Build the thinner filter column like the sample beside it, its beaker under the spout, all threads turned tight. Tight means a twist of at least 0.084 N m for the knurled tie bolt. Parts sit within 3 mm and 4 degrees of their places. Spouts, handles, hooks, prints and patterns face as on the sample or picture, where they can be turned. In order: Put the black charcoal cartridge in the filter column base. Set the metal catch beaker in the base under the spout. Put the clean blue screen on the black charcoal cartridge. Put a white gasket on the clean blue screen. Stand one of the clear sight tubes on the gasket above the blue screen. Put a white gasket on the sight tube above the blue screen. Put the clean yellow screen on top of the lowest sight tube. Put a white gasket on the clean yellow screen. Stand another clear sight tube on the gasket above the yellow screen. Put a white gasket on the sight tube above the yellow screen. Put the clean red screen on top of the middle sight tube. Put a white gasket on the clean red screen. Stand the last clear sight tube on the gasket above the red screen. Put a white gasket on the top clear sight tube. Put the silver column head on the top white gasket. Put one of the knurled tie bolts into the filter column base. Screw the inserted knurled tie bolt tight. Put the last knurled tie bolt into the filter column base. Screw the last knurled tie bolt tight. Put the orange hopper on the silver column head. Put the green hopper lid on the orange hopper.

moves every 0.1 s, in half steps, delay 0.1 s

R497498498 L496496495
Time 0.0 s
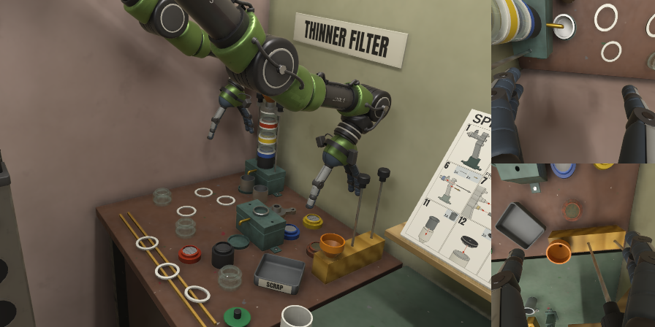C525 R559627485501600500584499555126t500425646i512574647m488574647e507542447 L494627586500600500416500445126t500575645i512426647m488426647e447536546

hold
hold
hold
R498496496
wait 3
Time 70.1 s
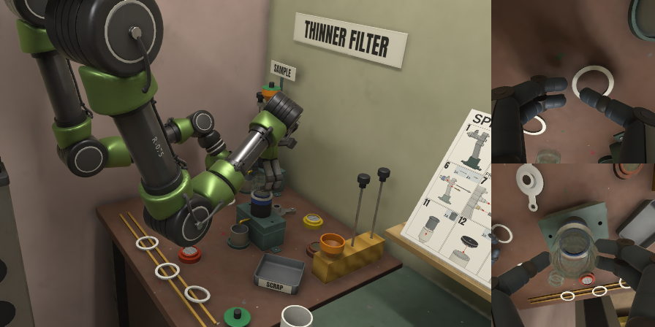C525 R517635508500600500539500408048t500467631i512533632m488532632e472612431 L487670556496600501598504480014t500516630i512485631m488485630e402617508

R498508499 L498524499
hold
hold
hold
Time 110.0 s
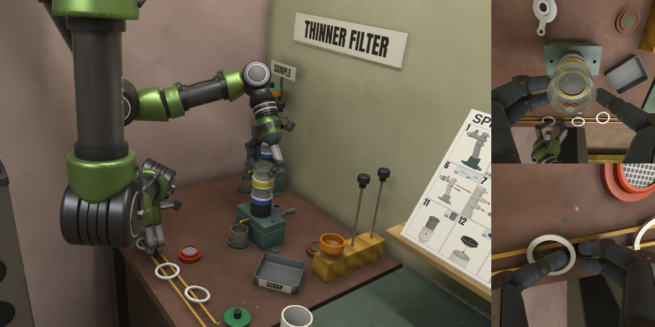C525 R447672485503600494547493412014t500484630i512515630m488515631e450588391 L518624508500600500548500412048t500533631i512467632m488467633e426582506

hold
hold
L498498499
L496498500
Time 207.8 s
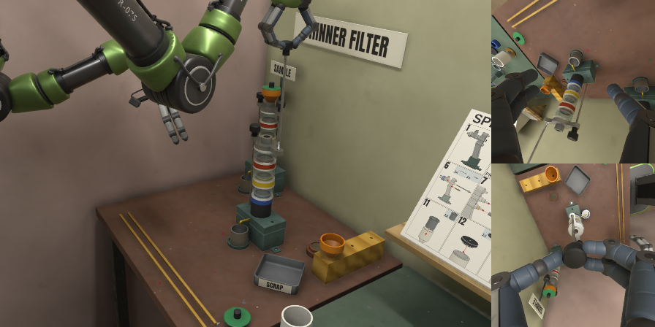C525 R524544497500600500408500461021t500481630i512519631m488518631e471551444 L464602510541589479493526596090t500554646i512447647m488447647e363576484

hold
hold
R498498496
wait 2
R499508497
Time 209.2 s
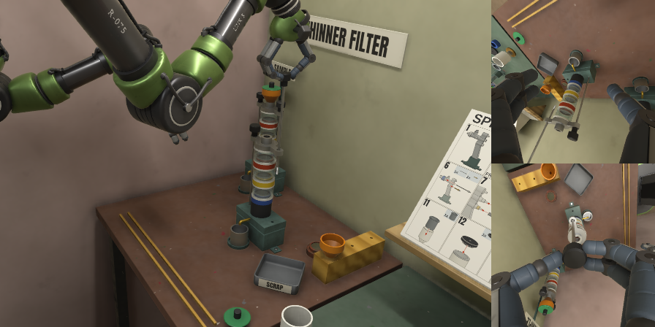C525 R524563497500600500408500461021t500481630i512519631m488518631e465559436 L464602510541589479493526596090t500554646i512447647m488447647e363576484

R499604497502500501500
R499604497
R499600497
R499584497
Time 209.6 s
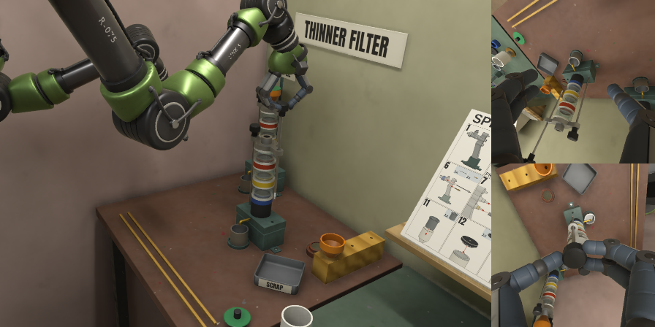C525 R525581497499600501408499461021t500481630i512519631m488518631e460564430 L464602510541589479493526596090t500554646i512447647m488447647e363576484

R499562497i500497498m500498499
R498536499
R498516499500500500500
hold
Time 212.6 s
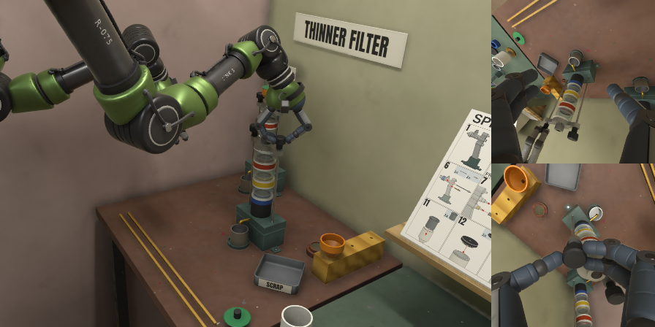C525 R525599497499600501400499502021t500481630i512519630m488518631e458565430 L464602510541589479493526596090t500554646i512447647m488447647e363576484

hold
hold
hold
hold
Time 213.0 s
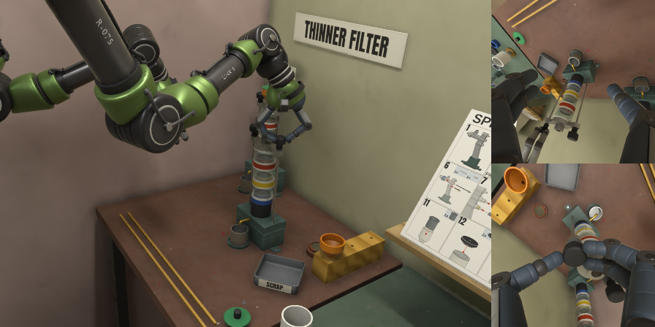C525 R525599497499600501400499503021t500481630i512519630m488518631e458564430 L464602510541589479493526596090t500554646i512447647m488447647e363576484

hold
Rt500503498i500498499m500498500
Rt500501500i500499500m500499500
Rt500499500i500501500m500501500
Rt500498500i500502500m500502500
Rt500496499i500503499m500504499
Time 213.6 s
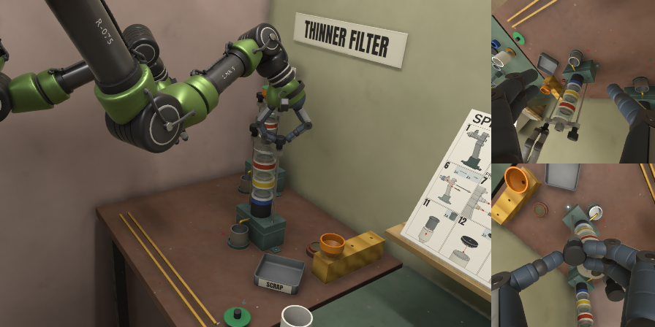C525 R525598497499600501400499503022t500480630i512520631m488519632e458564430 L464602510541589479493526596090t500554646i512447647m488447647e363576484

Rt500495499i500504499m500505499
Rt500495500i500504500m500505500
Rt500497500m500503500
R499498497
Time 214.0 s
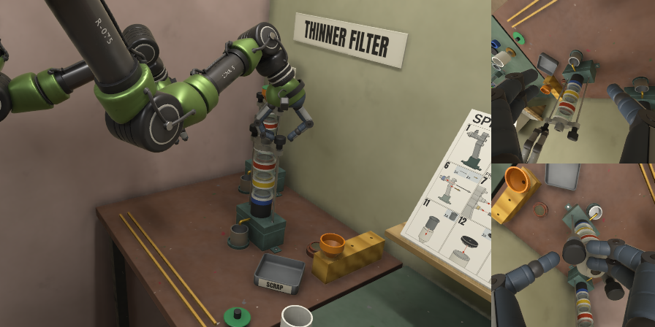C525 R525598497499600501400499503032t500475630i512524630m488524631e458564430 L463602511541589479493526596090t500554646i512447647m488447647e363576484

R498488496499500497500
R497478498500500493500
R489474498499500486500
R480478498499500478500
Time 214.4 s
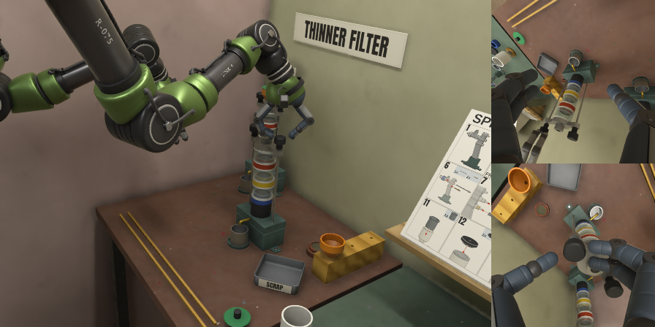C525 R525596497501600501400501503034t500474630i512525631m488525631e458564430 L464602510541589479493526596090t500554646i512447647m488447647e363576484

R471490499498500476500
R468502499498500476500
R475514499500500481500
R485518498
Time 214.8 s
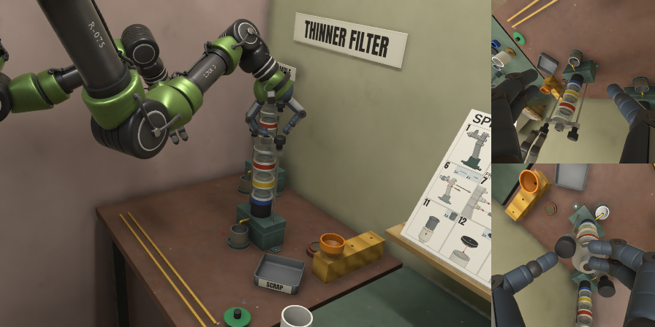C525 R521595497514599500401514503034t500474630i512525631m488525631e453567428 L463602510541589479493526596090t500554646i512447647m488447647e363576484

R494514499
R499508497498500499500
R499504497
hold
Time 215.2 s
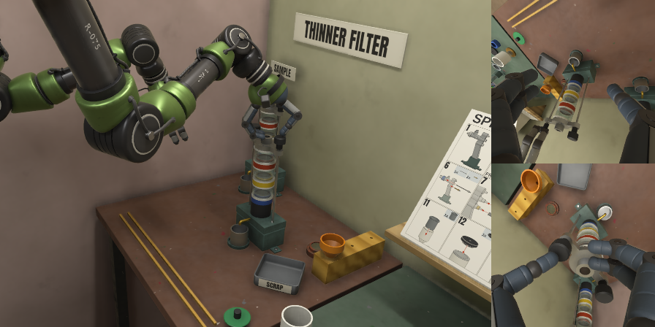C525 R520596497518598500402518503034t500474629i512525631m488525631e450568426 L463602510541589479493526596090t500554646i512447647m488447647e363576484

hold
R494504482
R490504470
R475506476
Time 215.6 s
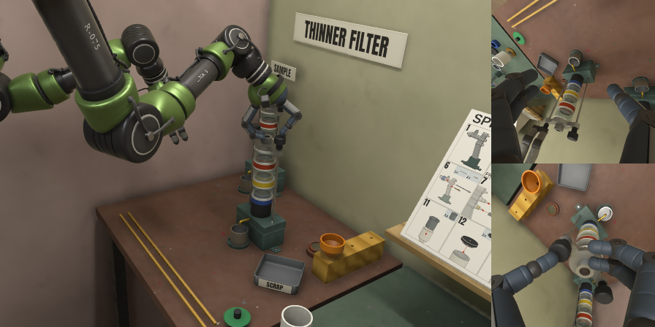C525 R520596497518598500402518503034t500474629i512525631m488525631e450568426 L463602511541589479493526596090t500554646i512447647m488447647e363576484

R463506492
R466506517
R481506535
R508504537
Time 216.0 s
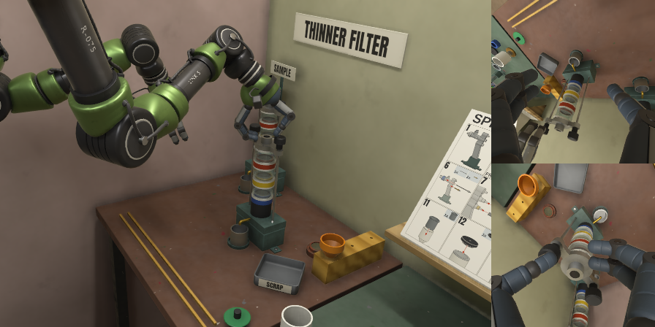C525 R516597496519598500402519503035t500472629i512525631m488525631e448569424 L463602510541589479493526596090t500554646i512447647m488447647e363576484

R530504527t500502501
R540504503
R537504478
R514504457t500498502
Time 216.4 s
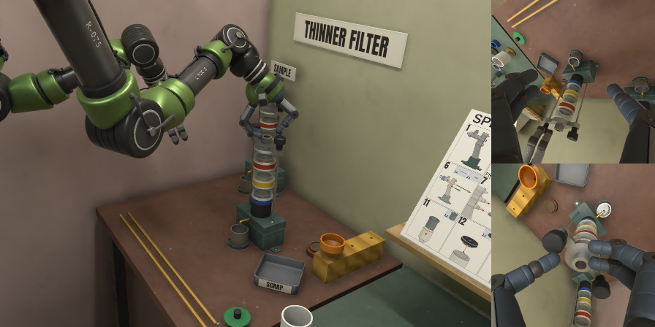C525 R520597500518598499402518503031t500477629i512525631m488525631e451567428 L463602511541589479493526596090t500554646i512447647m488447647e363576484

R489506452t500497502
R467506466
R455506489t500498501
R464506518
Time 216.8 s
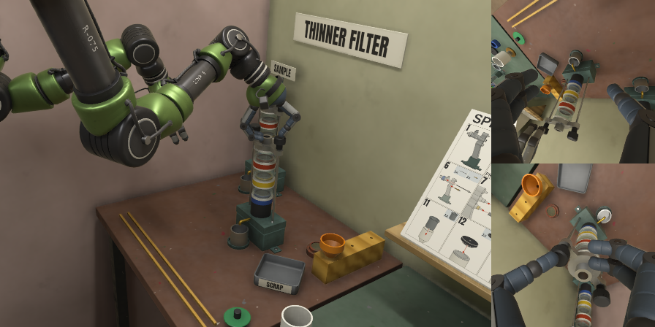C525 R518597495519598500402519503034t500473630i512525631m488525631e449569424 L463602510541589479493526596090t500554646i512447647m488447647e363576484

R480506537
R510506538
R530506527
R539506500
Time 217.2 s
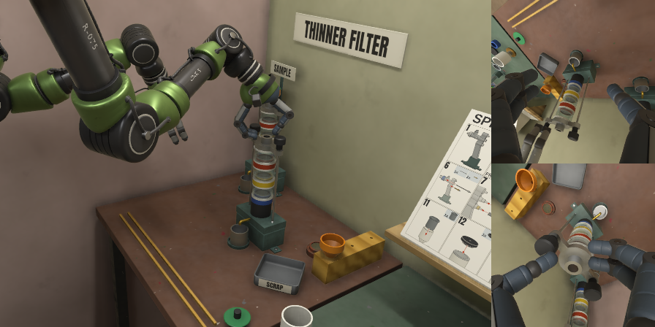C525 R516597500518598499402518503034t500474629i512525631m488525631e449568426 L463602510541589479493526596090t500554646i512447647m488447647e363576484

R536504475t500499501
R514504457
R490504454
R467504469
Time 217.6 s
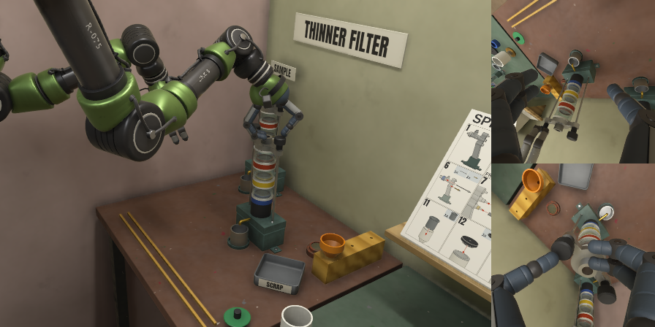C525 R521597497518598500402518503034t500474629i512525631m488525631e451568427 L464602511541589479493526596090t500554646i512447647m488447647e363576484

R457504490
R464506518
R480506537
R507506539
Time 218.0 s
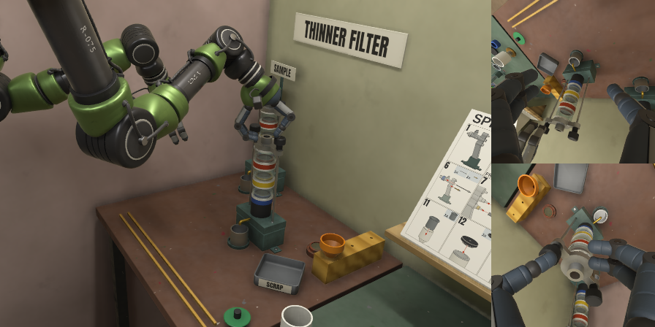C525 R515597497518598500402518503035t500473630i512525631m488525631e448569425 L463602510541589479493526596090t500554646i512447647m488447647e363576484

R530504527t500501500
R540504503
R535504477
R514504457
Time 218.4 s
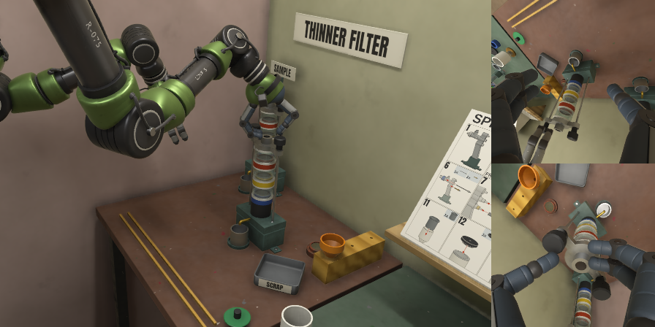C525 R520597500518598499402518503033t500475629i512525631m488525631e451567428 L463602511541589479493526596090t500554646i512447647m488447647e363576484

R489504452
R467504469
R457504490t500499502
R464504518
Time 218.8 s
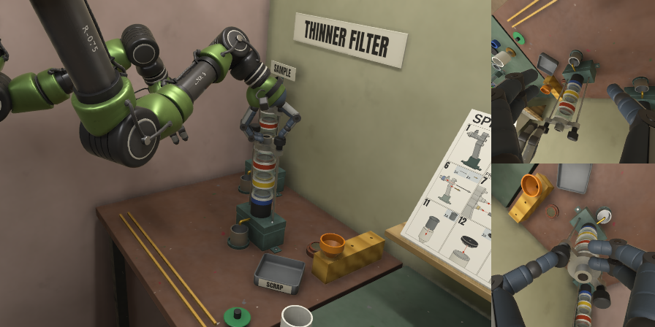C525 R518597495518598500402518503035t500473630i512525631m488525631e449569424 L463602510541589479493526596090t500554646i512447647m488447647e363576484

R480504537
R509506540t500501500
R530506527t500501500
R540504503
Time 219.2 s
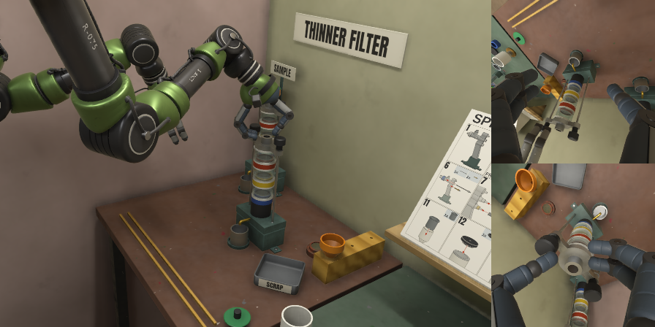C525 R516597500518598499402518503034t500474630i512525631m488525631e449568426 L463602510541589479493526596090t500554646i512447647m488447647e363576484

R535504477
R514504457
R489504452t500498501
R466504468
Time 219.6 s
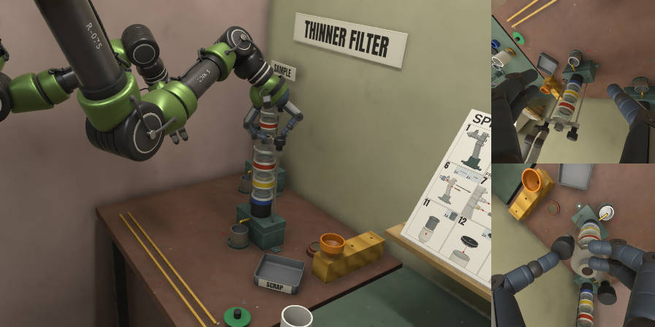C525 R521597497518598500402518503033t500475629i512525631m488525631e451568427 L464602511541589479493526596090t500554646i512447647m488447647e363576484

R457504490
R464504518
R482504538
R509504540
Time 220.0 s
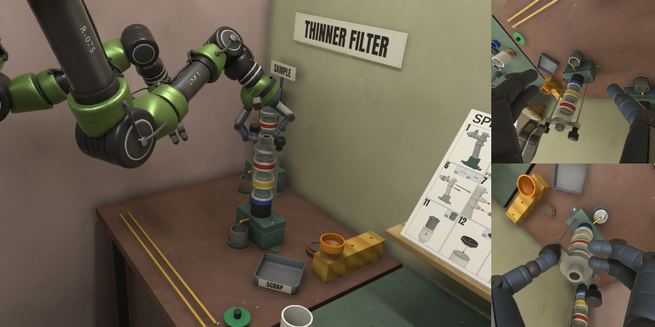C525 R516597496518598500402518503035t500473630i512525631m488525631e448569424 L463602510541589479493526596090t500554646i512447647m488447647e363576484

R530504527t500501500
R538504502
R535504477
R514502457
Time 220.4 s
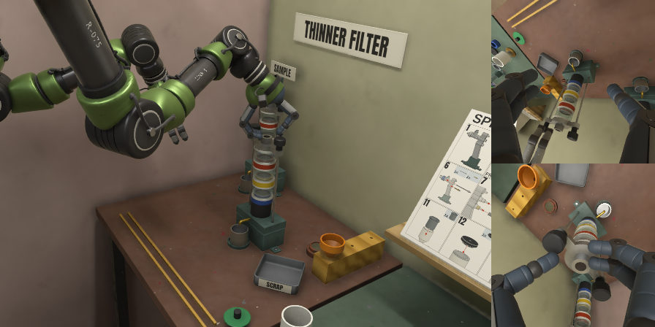C525 R520597500518598499402518503033t500475629i512525631m488525631e451567428 L463602511541589479493526596090t500554646i512447647m488447647e363576484

R489502452
R467502469
R456504492t500499501
R463504519
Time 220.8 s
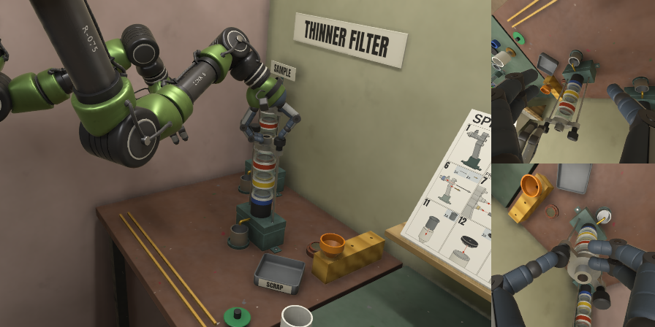C525 R518597495518598500402518503035t500473630i512525631m488525631e449569424 L464602510541589479493526596090t500554646i512447647m488447647e363576484

R480504537
R509504540
R532504529
R540504503
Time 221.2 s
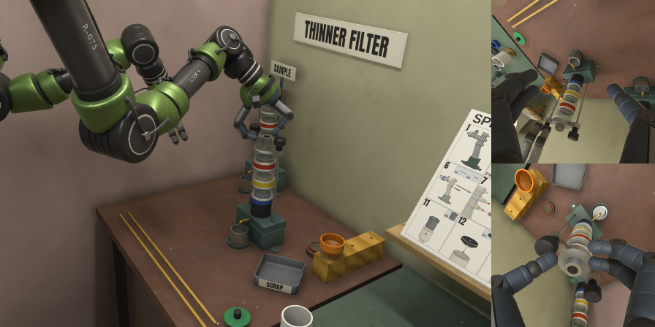C525 R516597500518598499402518503034t500474629i512525631m488525631e449568426 L463602510541589479493526596090t500554646i512447647m488447647e363576484

R535504477t500499501
R514504457
R491504453
R469504467t500498502
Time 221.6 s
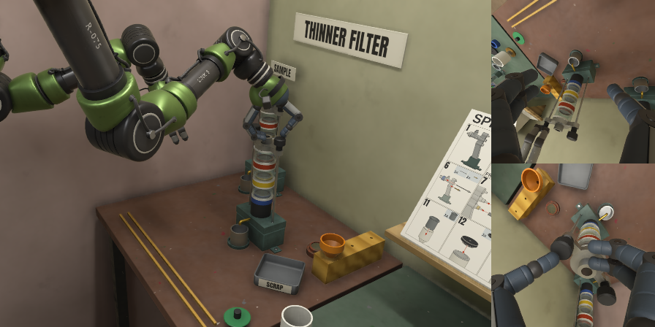C525 R521597496518598500402518503033t500474629i512525631m488525631e450568425 L464602511541589479493526596090t500554646i512447647m488447647e363576484

R457504490
R464504518
R480506537t500501500
R507506539
